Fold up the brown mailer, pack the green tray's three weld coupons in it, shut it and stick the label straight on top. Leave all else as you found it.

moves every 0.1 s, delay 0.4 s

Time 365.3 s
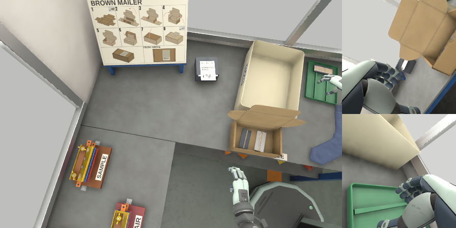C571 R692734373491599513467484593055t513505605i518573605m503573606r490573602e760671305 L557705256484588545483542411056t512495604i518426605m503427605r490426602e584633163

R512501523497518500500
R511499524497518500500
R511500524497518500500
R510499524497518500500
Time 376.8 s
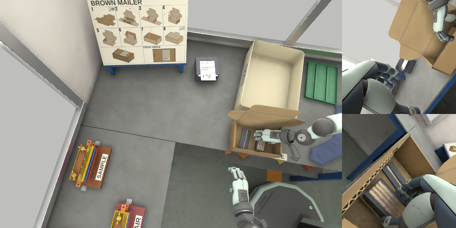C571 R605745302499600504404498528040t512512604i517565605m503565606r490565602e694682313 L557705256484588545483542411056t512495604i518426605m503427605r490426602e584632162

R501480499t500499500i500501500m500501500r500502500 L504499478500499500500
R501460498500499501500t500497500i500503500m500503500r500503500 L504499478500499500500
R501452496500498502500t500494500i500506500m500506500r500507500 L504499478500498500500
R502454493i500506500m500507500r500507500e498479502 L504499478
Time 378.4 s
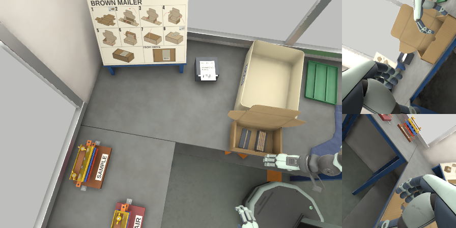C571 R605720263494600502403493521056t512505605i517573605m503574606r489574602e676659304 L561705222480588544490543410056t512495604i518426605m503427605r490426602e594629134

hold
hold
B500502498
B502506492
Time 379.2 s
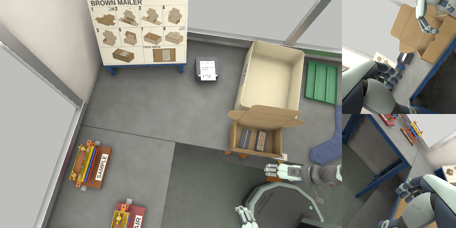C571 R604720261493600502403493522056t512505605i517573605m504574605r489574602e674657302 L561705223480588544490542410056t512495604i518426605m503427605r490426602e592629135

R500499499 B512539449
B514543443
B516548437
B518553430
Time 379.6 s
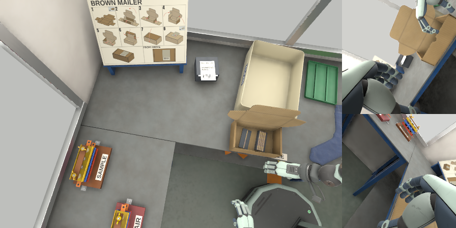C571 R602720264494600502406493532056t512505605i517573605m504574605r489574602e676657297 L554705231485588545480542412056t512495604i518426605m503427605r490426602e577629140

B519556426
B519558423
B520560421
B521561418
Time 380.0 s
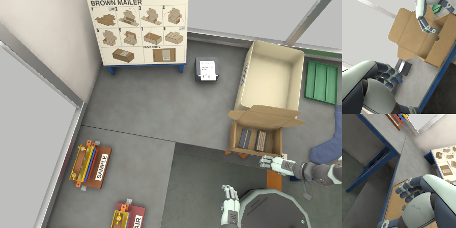C571 R599720269494600503412493547056t512505605i517573605m504574605r489574602e677657289 L546705244492588547466542416056t512495604i518426605m503427605r490426602e550629153

B522561418
B521561419
B520560421
B520558423
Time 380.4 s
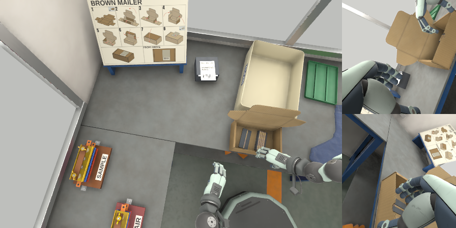C571 R595720279495600505428493569056t512505605i517573605m504574605r489574602e676657278 L538705269505588548445542428056t512495604i518426605m503427605r490426602e520629176

B519554428
B517551432
B515548437
B514543443
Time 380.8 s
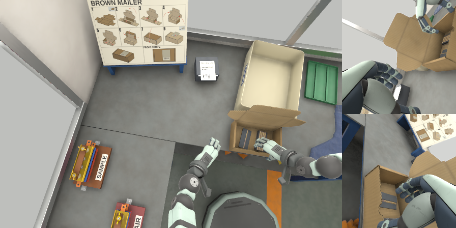C571 R594720287497600506444493583056t512505605i517573605m504574605r489574602e673657268 L536705289515588545431542441056t512495604i518426605m503427605r490426602e497629207

B512538450
B510531459
B507525467
B505518476
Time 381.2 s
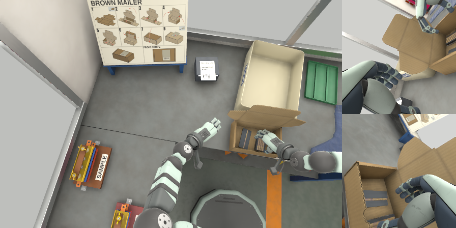C571 R595720295498600506462493592056t512505605i517573605m504574605r489574602e668657261 L538705309524588541421542456056t512495604i518426605m503427605r490426602e484629234

L502498497 B503512484
B502506493
hold
hold
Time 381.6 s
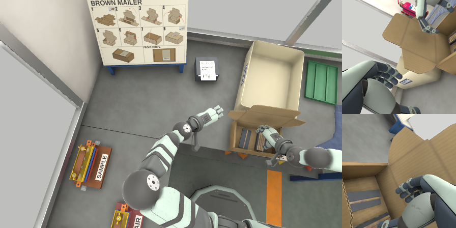C571 R596720300499600506473493596056t512505605i517573605m504574605r489574602e666657257 L542706320529588538416542466056t512495604i518426605m503427605r490426602e479629250

hold
hold
hold
R498503501500503502500 L502499504495497495500
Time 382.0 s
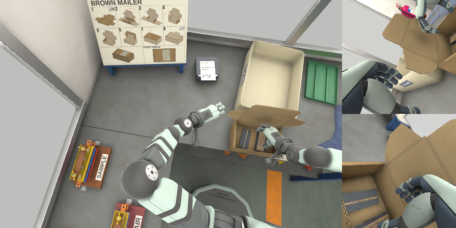C571 R596720300499600507475493597056t512505605i517573605m504574605r489574602e665657257 L542705322529588538415542468056t512495604i518426605m503427605r490426602e479629252

R497507502500506504500 L505499508490493489500
R496508504500507505500 L505500510488492487500
R496508504500507505500 L505500510488492487500
R496510502501506505500 L505500509489492487500
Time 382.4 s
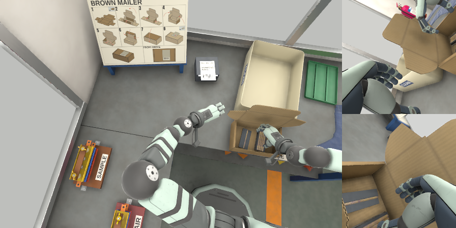C571 R596720300498600507475493597056t512505605i517573605m504574605r489574602e664658257 L542705322530588537416543467056t512495604i518426605m503427605r490426602e478630253

R497512501501505505500 L504500508489492488500
R499516501500503503500 L504501508489493488500
R500521500 L504501508488493487500
R500523499 L503502509488492487500
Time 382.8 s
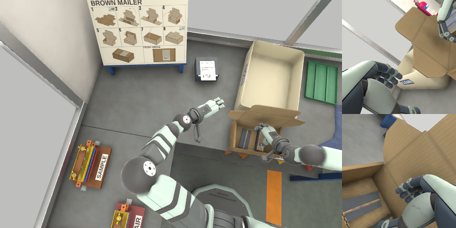C571 R593725303491599507487492599056t512505605i517573605m504574605r489574602e663661259 L545706327545586524432551447056t512495604i518426605m503427605r490426602e476636256

R500523499e501519501 L503502508489492487500
R500523499e501520500 L504503507489492488500
R501521498 L504503508489492488500
R501513498 L504504508488492487500
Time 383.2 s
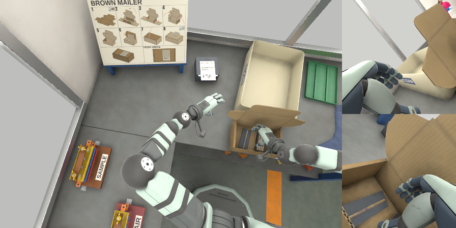C571 R593733303489599507490492599056t512505605i517573605m504574605r489574602e663667259 L547706330557581516447551433056t512495604i518426605m503427605r490426602e475642259

L503504507488492487500
L503504507489492487500
L504504506489492487500
L504505505489492488500
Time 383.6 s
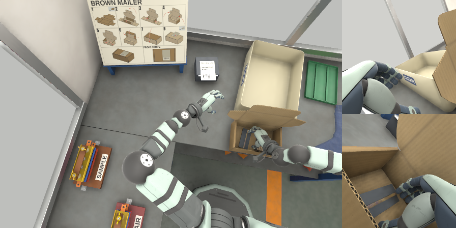C571 R593742303489599507490491599056t512505605i517573605m504574605r489574602e663673259 L549708335571569510467545417056t512495604i518426605m503427605r490426602e475648262

L505505505489492488500
L506505504488493488500
L508504503489496489500
L515502502494504493500
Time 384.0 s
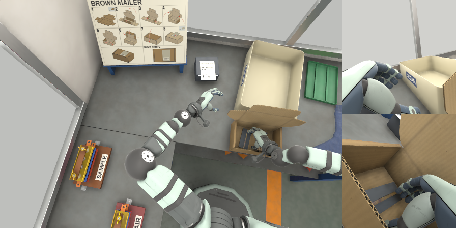C571 R593743303489599507490491599056t512505605i517573605m504574605r489574602e663673259 L550710338582556508485534407056t512495604i518426605m503427605r490426602e475654265

L523501500498514497500
L528499498500519500500
L527499497500518501500
L516499497500511500500
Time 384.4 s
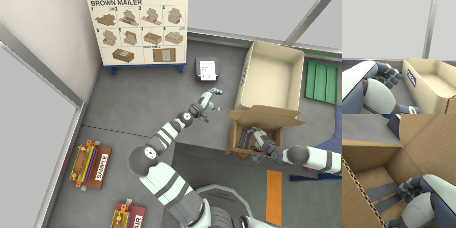C571 R593742303489599507490491599056t512505605i517573605m504574605r489574602e663673259 L554711340590544504493522403056t512495604i518426605m503427605r490426602e478657269

hold
L500498498501500500500
hold
R501500499 L500499497
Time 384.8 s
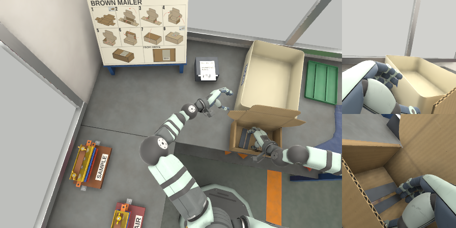C571 R593743303489599507490491599056t512505605i517573605m504574605r489574602e663673259 L564712339588544483471521407056t512495604i518426605m503427605r490426602e486658276

R501504499 L499499490500498498500
R501508499 L497499482499496497500
R500509499 L497499478499497498500
R500509499 L500499477498498499500
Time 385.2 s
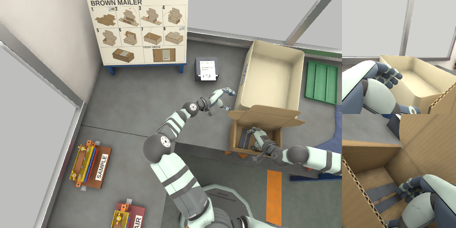C571 R593742303489599508490491599056t512505605i517573605m504574605r489574602e663673259 L564711339588544482470522407056t512495604i518426605m503427605r490426602e486658276

L505499476498499500500
L510499476498500501500t501501500
Ri501500500 L515498478498500501500
L519496480497499500500t503502500i500501500
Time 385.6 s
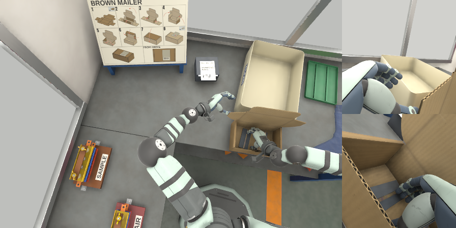C571 R593745304488599508490491599056t512505605i517573605m504574605r489574602e663675259 L563711332590541485475521406055t512495604i518426605m503427605r490426602e481657271

L523494484498499500500
L525493489498499500500t503499500i500503500m500502500r500502500
L524494494497499501500t502497500m500501500r500503500
Rt500501500 L522496497496498501500t502492500i500505500m500502500r500507500
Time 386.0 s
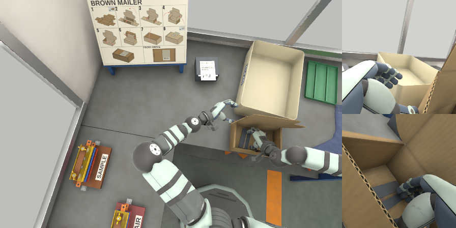C571 R592745304488599509490490599056t512505604i517573605m504574605r489574602e663675259 L567711322590541485476518405054t510493604i518426605m503427605r490426602e479655269

L519496500496498500500t502483499i500509500m501505500
L516498502496498500500t502483498i500510499m501506499r500505500
L512498503t502494500i500503500m500502500r500503500
R501505498i501501501 L510499503t502499500i500503500m500504500r500505500
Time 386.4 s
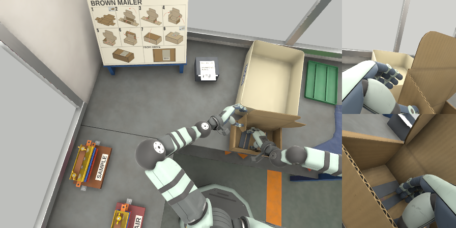C571 R593745304488599508490490599056t513505604i517573605m504574605r489574602e663675259 L577708319590541485477514404050t511491604i518429605m503428605r490428602e484652273

L508500503t502499500i500503500m500504500r500507500
L506501502t501498500
L504500501t501497500i500502500m500503500r500504500
L503500500i500502500r500502500
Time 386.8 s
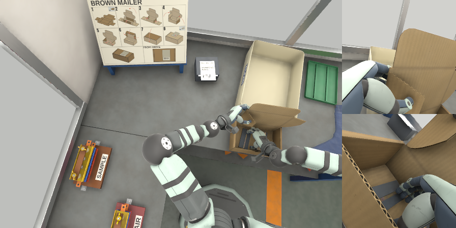C571 R593745304488599509490490599056t513505604i518574605m504574605r489574602e663675259 L583708320590540485479510403031t512479603i518437605m503433605r490435602e488651275

Lt501497500i500502500m500502500r500502500
L502500499i500502500m500502500r500502500
Lt500496499i500503500m500502500r500502500
Ri501500499 Lt500495499i500504500m500502500r500502500
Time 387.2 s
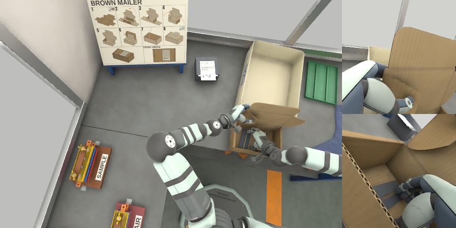C571 R593745303488599509490490599056t513505604i518574606m504574605r489574602e663675259 L585708320590540485479510403026t513477603i518441605m504437605r490441602e489651277

Rt499500500 L501501500t501494499i500505500m500503500
L501502500t501493499i500505499r500502500
L501502500t501493499i500505499m500503500r500502500
Lt500493499i499505499r500502500
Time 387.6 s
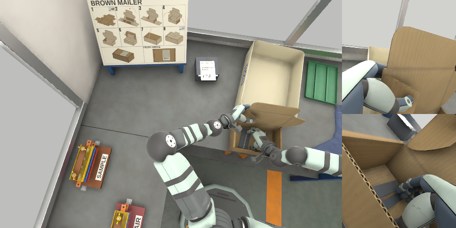C571 R593745303488599509490490599056t513505604i518574606m504574605r489574602e663675259 L585708320590540485479510403022t513476603i518442605m504439605r490443602e490651277

L500501499i499506499m500503500r500502500
Ri500500501 Lt499495499r500503500
Ri499500501 Lt499495499i500506499m500503500r500503500
Lt499495498r500503500
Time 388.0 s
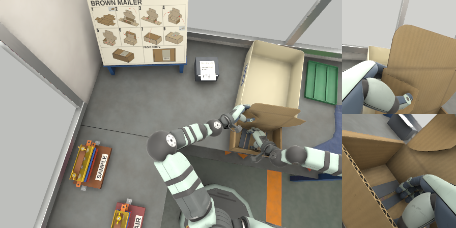C571 R593745304488599508490491599056t513505604i518574605m504574605r489574602e663675259 L585709320590540485479510403015t514471603i518445605m504443605r490446602e490651277

Lt499495498i500505498m500503499
Lt499495498i500505498r500502500
R501503498t499498500i500501500m500502500r500502500 Li500505499
R501491498i500502500 L500501500t500493498i500506499m500501500
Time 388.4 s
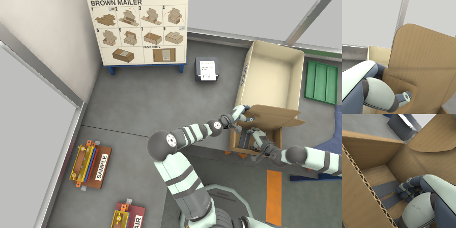C571 R593745303488599508490490599056t513505604i518574605m504574605r489574602e663675259 L585709320590540485479510403009t513468603i517448605m504446605r490449602e490651277

R502477499499499499500t500502500i500499500m500498500r500498500 L500502499t499495499i500505499
R503470500500493498500t501506500i500494500m500494500r500494500e507482496 L500502498t499493498i500506498
R506472500501486496500t501510500i500491500m500490500r500490500e515483493 L500502497500500501500t499491496i499508497m500501499
R508475501501483495500t500511500i500489500m500489500r500489500e516484492 Lt499489495i499509496m500502499
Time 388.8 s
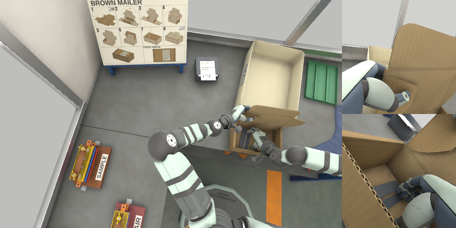C571 R593744303489599508490491599058t512504604i518575605m504575605r489575602e663674259 L585709320590540485479510403006t513467603i518449605m504448604r490451602e490651277

R508475502500482495500t500502500i500499500m499500500r500495500e516485490 Lt500487494i499511496m500502499
R508477502500482496500t500510499i500495500m500498500r500496500 Lt500485493i499512495m500503499r500501500
R511479501502483497500t500501500i500497500m500498500 Lt500484493i499513495r500504498
R520483498504484500500t500503500i500495500m500495500 Li499514495m500504499
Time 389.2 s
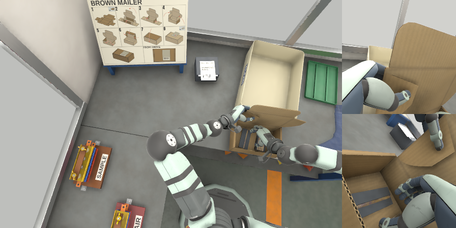C571 R595732304492599507473491596040t513513605i518566605m504565605r489565602e668666257 L585709320590540485479510403005t514466602i518449604m504449603r490451602e490651277

R528486496506485505500t500503500m500499500
R534488494507485507500t501513497i500492498m500497499 Lt499483493i500514495
R536490492508485507500t500501500i500499500m500500501 Li500514495
R535491492508485507500t500496500m500499500e534516459
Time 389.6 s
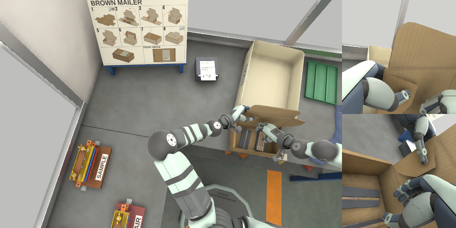C571 R600723304495599509449490585032t513518604i518562606m503563605r489562602e677662250 L585709320590540485479510403004t514466602i517449604m504450603r489452602e490651277

R536491493508485507500 Le501502501
R537491495507485508500t500496501m500499500
R537492495506485509500i500501500
R539493498503487510500
